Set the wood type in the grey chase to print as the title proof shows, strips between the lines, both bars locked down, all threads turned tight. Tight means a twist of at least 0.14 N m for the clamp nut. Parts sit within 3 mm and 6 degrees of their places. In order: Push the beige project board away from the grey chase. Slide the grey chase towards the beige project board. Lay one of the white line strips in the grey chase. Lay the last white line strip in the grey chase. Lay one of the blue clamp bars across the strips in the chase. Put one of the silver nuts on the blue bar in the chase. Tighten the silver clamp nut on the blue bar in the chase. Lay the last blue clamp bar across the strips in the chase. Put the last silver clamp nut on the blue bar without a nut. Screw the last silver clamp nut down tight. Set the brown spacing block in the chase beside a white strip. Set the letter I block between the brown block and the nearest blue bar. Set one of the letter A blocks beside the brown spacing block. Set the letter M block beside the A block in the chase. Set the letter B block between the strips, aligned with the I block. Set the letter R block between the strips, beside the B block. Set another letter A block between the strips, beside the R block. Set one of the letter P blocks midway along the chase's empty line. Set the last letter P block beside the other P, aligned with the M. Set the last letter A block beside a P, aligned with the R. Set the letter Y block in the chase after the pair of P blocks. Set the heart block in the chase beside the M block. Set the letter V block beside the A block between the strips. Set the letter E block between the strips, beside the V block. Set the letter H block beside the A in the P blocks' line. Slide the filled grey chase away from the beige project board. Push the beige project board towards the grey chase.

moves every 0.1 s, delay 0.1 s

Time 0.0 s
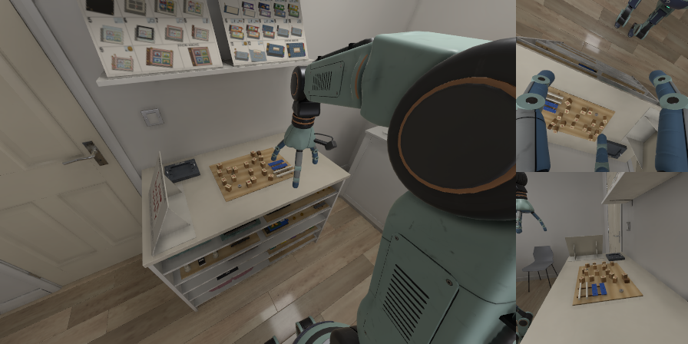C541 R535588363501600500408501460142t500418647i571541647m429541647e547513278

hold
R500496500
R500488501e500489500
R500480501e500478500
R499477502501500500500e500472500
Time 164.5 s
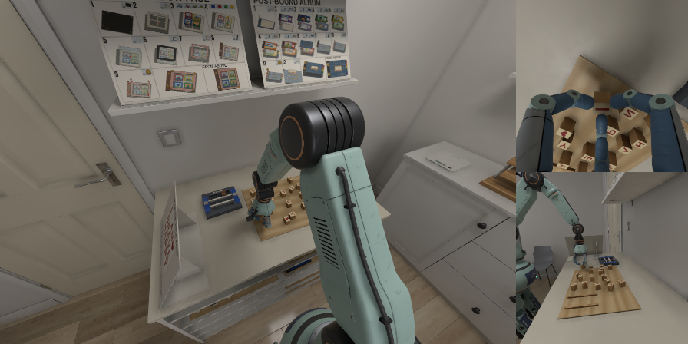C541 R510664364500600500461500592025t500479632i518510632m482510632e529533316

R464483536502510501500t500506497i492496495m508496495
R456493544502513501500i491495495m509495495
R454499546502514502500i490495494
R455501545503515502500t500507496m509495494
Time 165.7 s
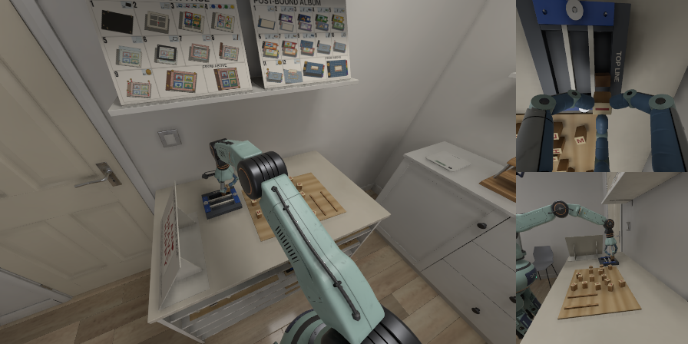C541 R463661410498600509511492599025t500480632i518510632m483510632e507572333

hold
R500500500
hold
hold
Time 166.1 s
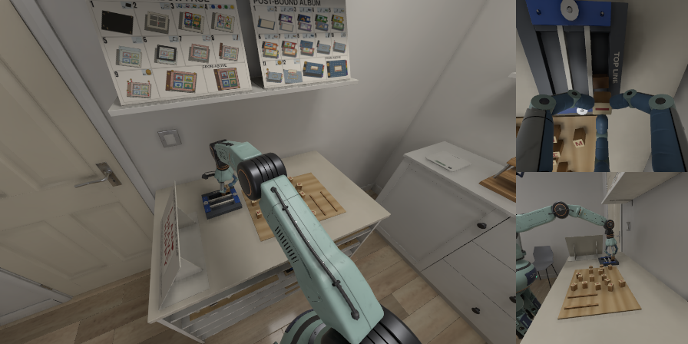C541 R462662411497600509512491599025t500480632i518510632m483510632e507573334

hold
R501505500501499499500
R501509500501499498500
R499508499501499498500
R497505499
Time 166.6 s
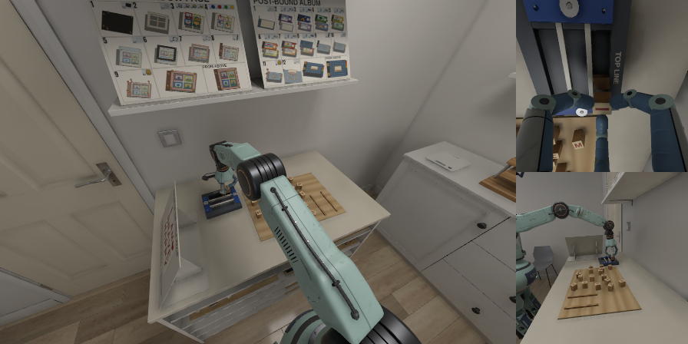C541 R463664411498599510511490599025t500480632i518510632m483510632e506574334

R498504499
R500505500
R501504499
hold
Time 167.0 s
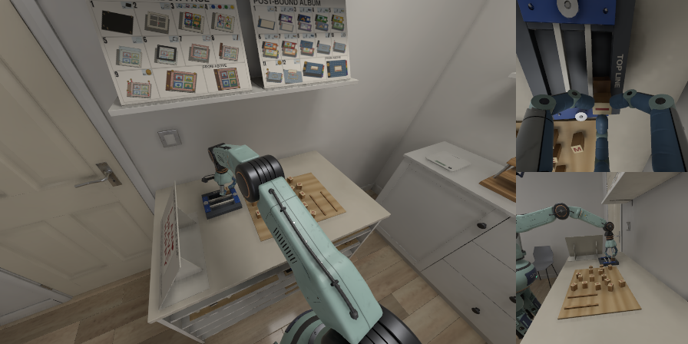C541 R462666410499599511510489599025t500480632i518510632m483510632e506575334

R500501500498501499500
R499504502495501498500
R499507504493500497500
R499508504494499497500i490494493
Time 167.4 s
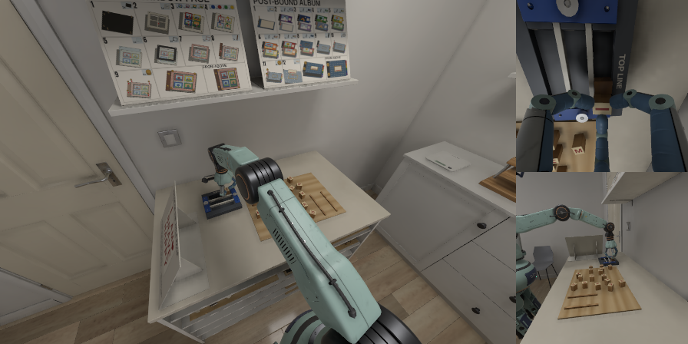C541 R462667410501600507511493599025t500480632i518510632m483510632e505579335

R500505501496500499500
R500502500499500500500
hold
hold
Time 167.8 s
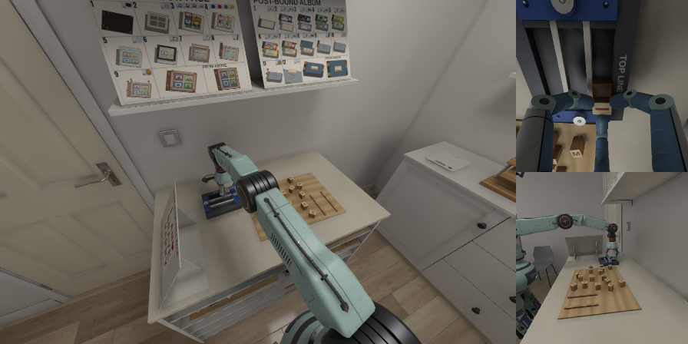C541 R462669411503600501510499599025t500480632i518510632m483510632e504590337

Rt500505498i493495496m507496496
Rt500502499i497498498m502498498
R500500500t500499500i501501500m499501500
Rt500497500i502502500m498501500
hold
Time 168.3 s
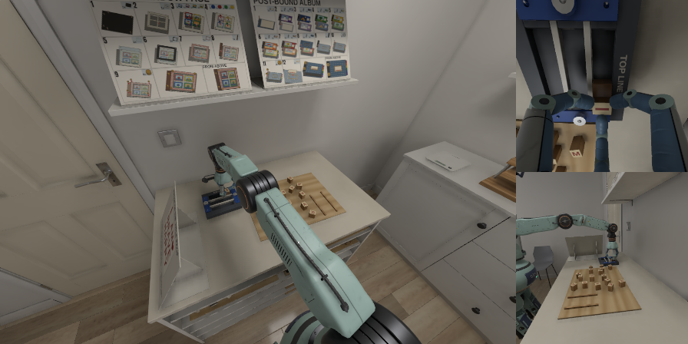C541 R462669411503600501510498599025t500479632i518510632m482510632e504590337

Rm498501500
hold
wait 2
R500495500t500499500i501501500m499501500
R503490500
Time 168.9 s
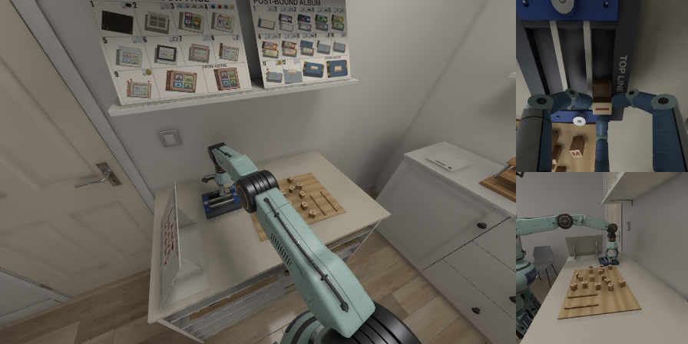C541 R462669411503600501510498599030t500477632i520512632m480511632e504590337

R517486497m499501500
R534484493
R548487488
R558493486
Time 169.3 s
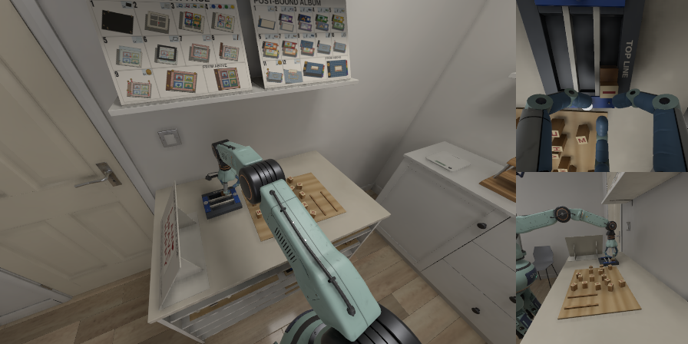C541 R469664409503600502510498599032t500476632i521512632m479512632e509576336

R561498486499500500500
R561500486
R560500486499500500500
R562499485
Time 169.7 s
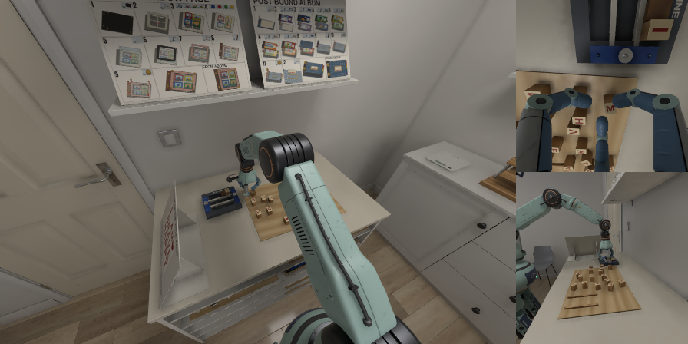C541 R495662404502600501510498600033t500476632i521512632m479512632e522556333

R561499486499500500500
R560500487
R561500486
R561500486500500500500
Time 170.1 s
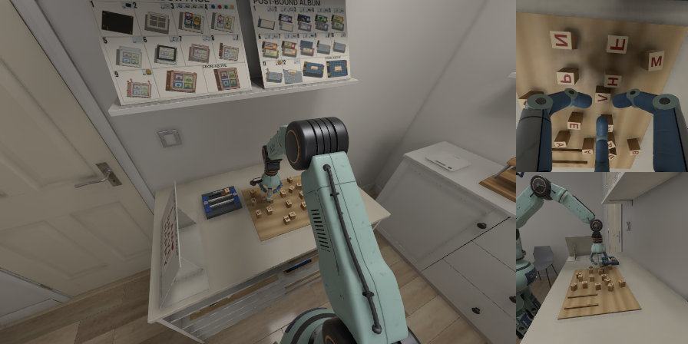C541 R522662398501600501510499600033t500476632i521512632m479512632e535546330

R560500487
R560501487499501500500
R552504488
R541507490
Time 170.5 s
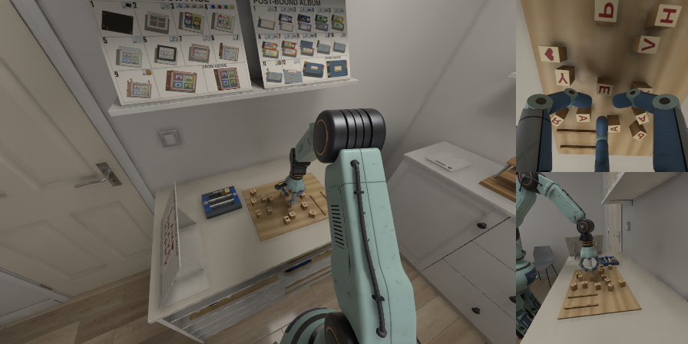C541 R552662391500600500510500599033t500476632i521512632m479512632e551541328

R525508495
R511508497
R503505499
hold
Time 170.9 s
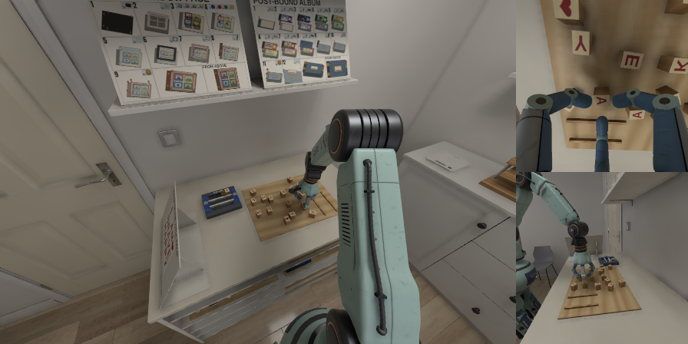C541 R561665389500600500510500599033t500476632i521512632m479512632e555541328

hold
hold
R500505501500499500500
R500509501
R500510500500499500500
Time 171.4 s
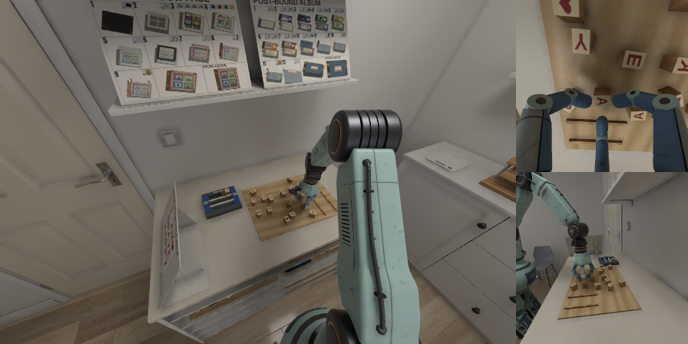C541 R562666389500600500510500600033t500476632i521512632m479512632e555542329

R500509500
R500507500
R500504500
R500502500
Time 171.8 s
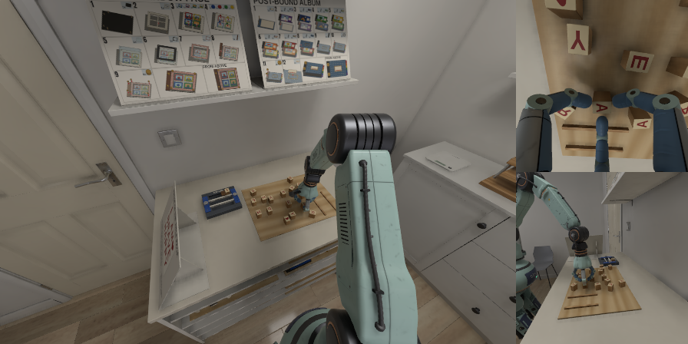C541 R562670389500600500509500600033t500476632i521512632m479512632e555544331

hold
Rt500505500i496497500m504497500
hold
Rt500505500
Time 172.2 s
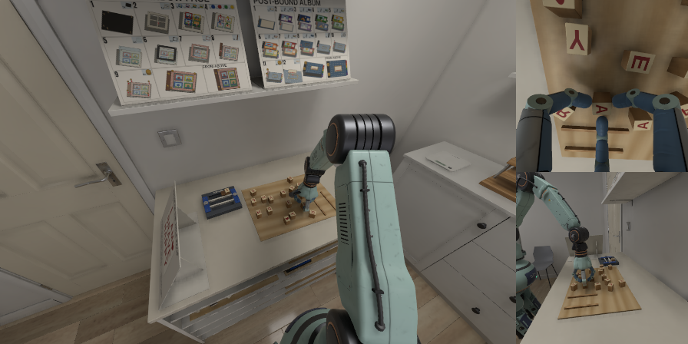C541 R562671389500600500509500600031t500477632i521512632m480512632e555545331

Rt500499500i498499500
Rt500501499i496498498m504498498
Rt500501498i495498497m505497497
Rt500503498i495498497
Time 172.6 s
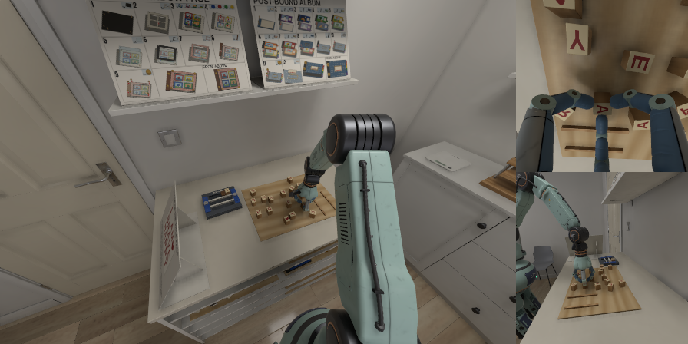C541 R562671389500600500509500600025t500479632i518510633m482510633e555545331

hold
Ri494497497m506497497
Rt500504499
Rt500505498i493496496m507496496
R500500500i492496496m508496496
R500496500t500506497i491495495m509495495
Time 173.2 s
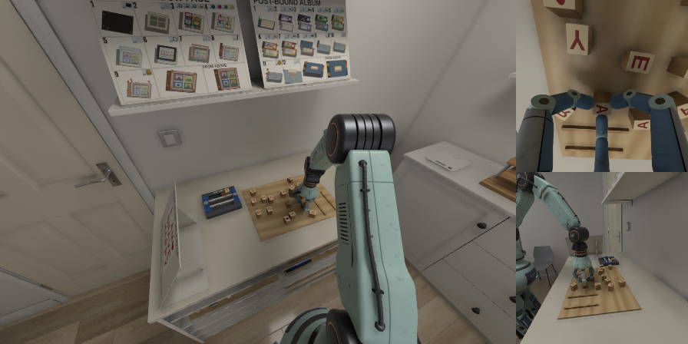C541 R562671389500600500509500600025t500480632i518510632m482510632e555545331

R498489500
R492475502501500500500t500507496i490495494m510494494
R482465503
R464469505501500501500
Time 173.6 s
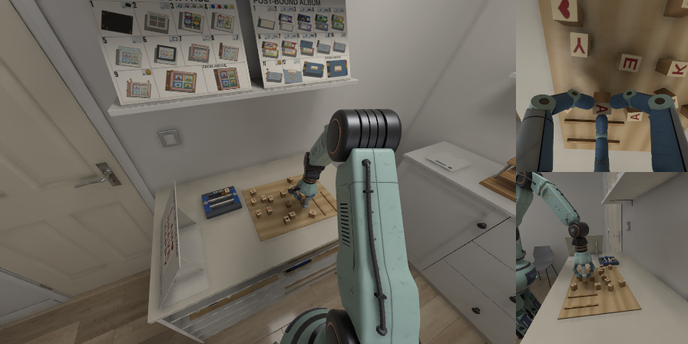C541 R559663390500600501509499600025t500480632i518510633m482510633e554541328

R447479508
R439490510501500501500
R438498510502501501500
R438501509502501501500
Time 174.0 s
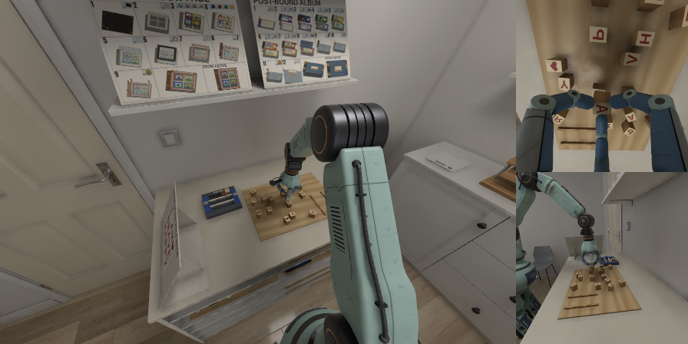C541 R533655394500600503510497599025t500480632i518510633m482510633e541538325

R438500509502500501500
R438500509502500502500
R437500509
R438500509502500501500
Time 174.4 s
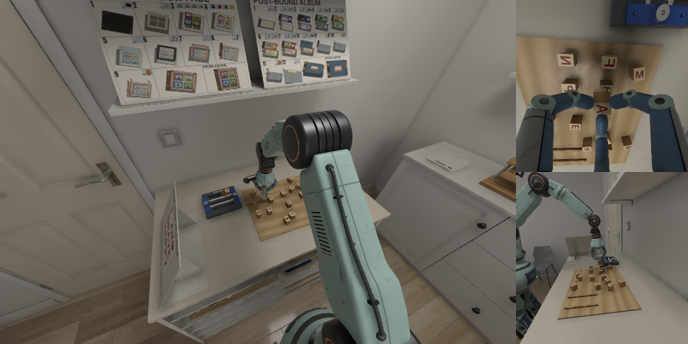C541 R508655397498600505510495599025t500480632i518510633m482510633e532542326

R439500510502500501500
R438501509502501502500
R438501509502500502500
R437500510502500502500
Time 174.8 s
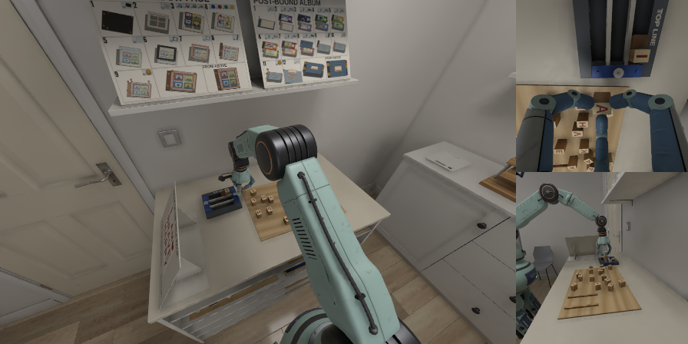C541 R481655401498600508511493599025t500480632i518510633m482510633e519550328

R439502510502500501500
R446505508502500501500
R458507506
R475508504
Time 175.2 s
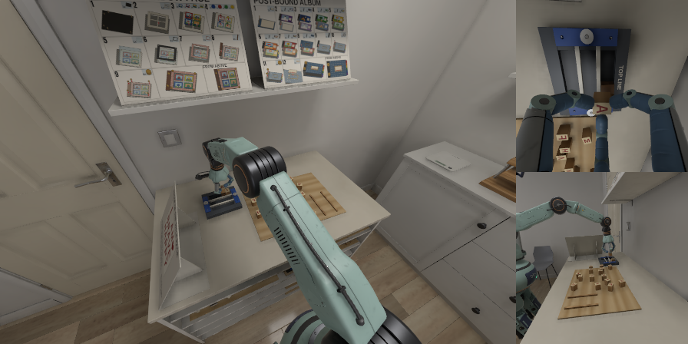C541 R456656404497599510511491599025t500480632i518510633m482510633e505566330

R489508502
hold
R499501501
R500500501
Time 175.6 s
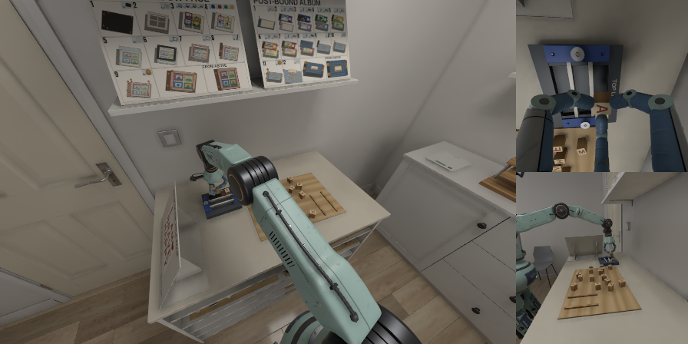C541 R451659405496599510511490599025t500480632i518510633m482510633e501573330

hold
hold
R501504500
R501509501
R501511501
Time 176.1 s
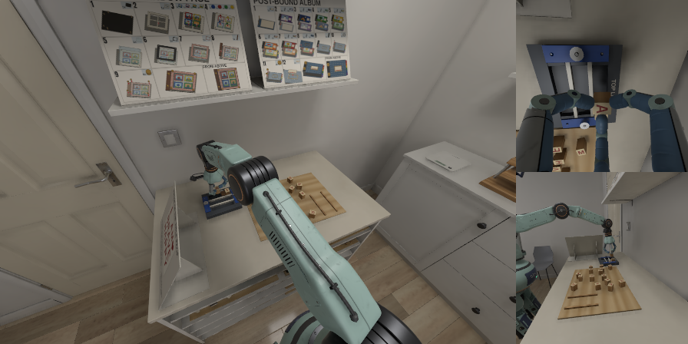C541 R451660405496599510511490599025t500480632i518510633m482510633e501574331

R501511500
R502509500
R503506501
R502504501
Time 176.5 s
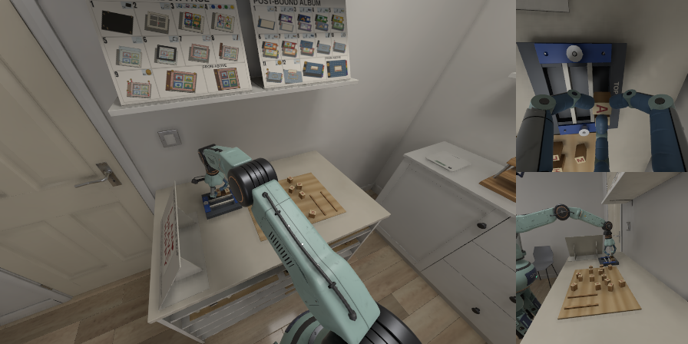C541 R451664406496599510511490599025t500480632i518510633m482510633e501576331

R501504501
R501503499
R501502498
R500502500498500499500
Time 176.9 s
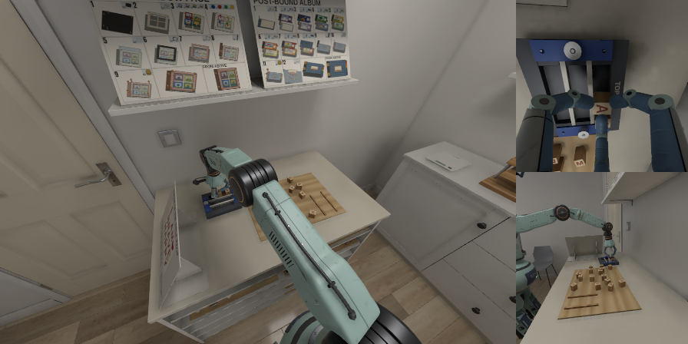C541 R452666406496599510511490599025t500480632i518510633m482510633e502576332

R499504502495500497500
R498507503494500497500
R499507503495500498500
R500504501
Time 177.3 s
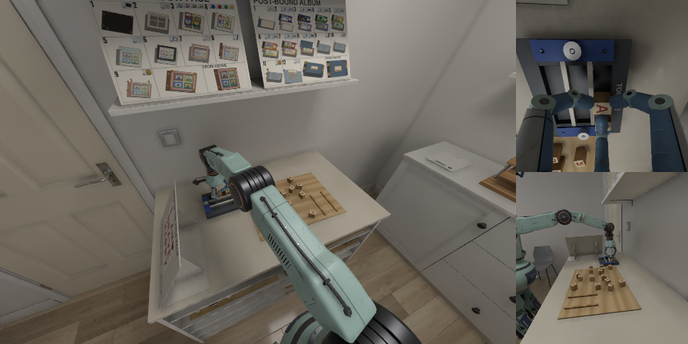C541 R452668406500600504511496599025t500480632i518510633m482510633e500589334

hold
hold
hold
hold
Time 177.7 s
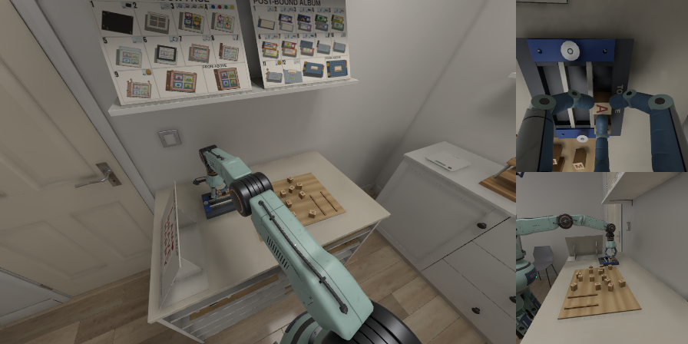C541 R452669406500600503511497599025t500480632i518510633m482510633e500590334

Rt500504497i494496496m506496496
Rt500501500i499499500m501499500
Rt500498500i502501500m498501500
Rt500497500i503502500m497502500
R500501500
hold
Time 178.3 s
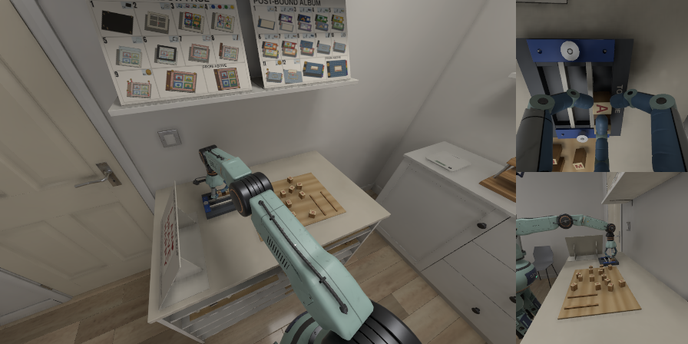C541 R452669406500600503511497599029t500478632i520511633m481511633e500590334

Ri500501500
hold
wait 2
R500495500500499500500t500499500i501500500m499501500
R503490500500495500500
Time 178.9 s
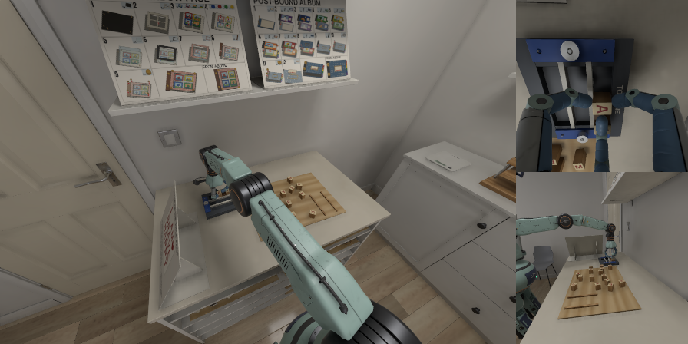C541 R452669406500600503511497599031t500476632i520512633m479512633e500590334

R516486501500483500500
R530484503500470499500
R540487504499459499500
R543494504499454499500
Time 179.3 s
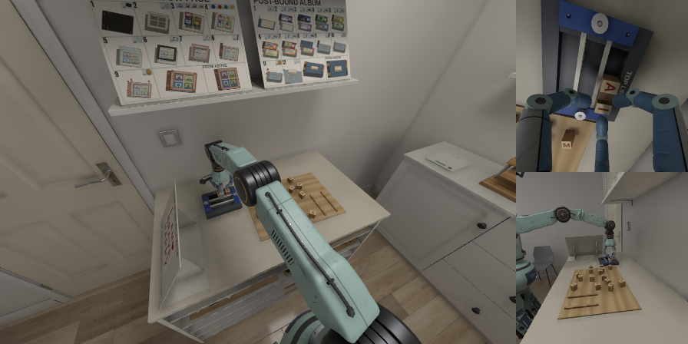C541 R461663407500600502477498597033t500476632i521512633m479512633e504580334

R543498504500451499500
R542499503500450499500
R542500503499451499500
R543502504499452499500
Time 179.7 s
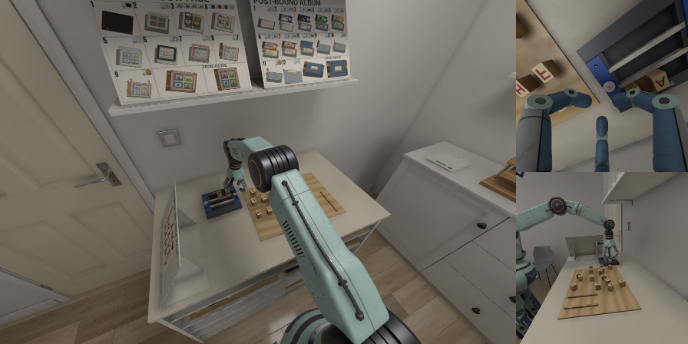C541 R482662409500600501412499548033t500476632i521512633m479513633e516566336

R542505504500457499500
R536507503500465500500
R523508501500477500500
R510508501500489499500
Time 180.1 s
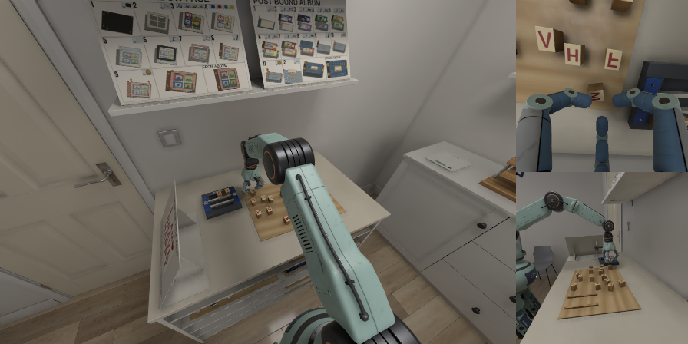C541 R497665410499600500400499498033t500476632i521512633m479513633e523563337

R502505500500496499500
hold
R500500500
hold
hold
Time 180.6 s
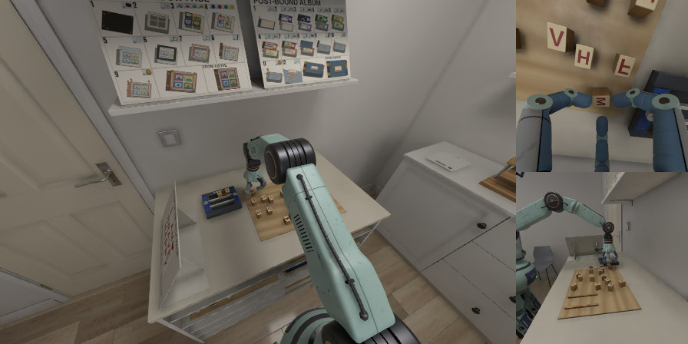C541 R498666411500600500400500494033t500476632i521512633m479513633e524564338

hold
R501504500
R502508500
R501509500
R500508500
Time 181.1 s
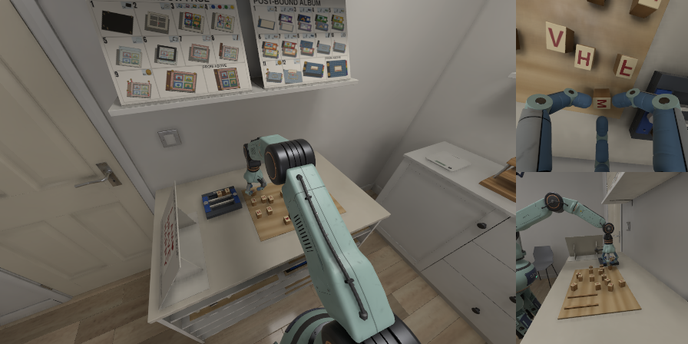C541 R498668411500600500400500494033t500476632i521512633m479513633e524565338

R500506500
R500504500
hold
R500501500
